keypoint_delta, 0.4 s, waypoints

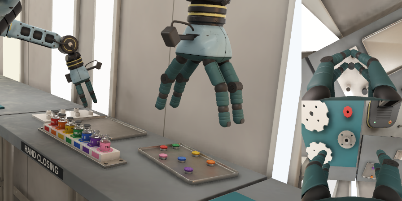R 85 118 597, 0 100 0, -70 0 71, 112, tips 19 -66 131, 19 66 131, -19 66 131, -19 -66 131. L -210 272 1379, 38 92 8, 21 0 -98, 0, tips 19 4 131, 19 -9 131, -19 -16 131, -19 15 131. Base. Camera 332, 1 18 98, 100 -7 0

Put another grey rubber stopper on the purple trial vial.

R500500500501501500501501500 L525473392499501487504501488t500498498i500504498m500504498r500495498 B500500500
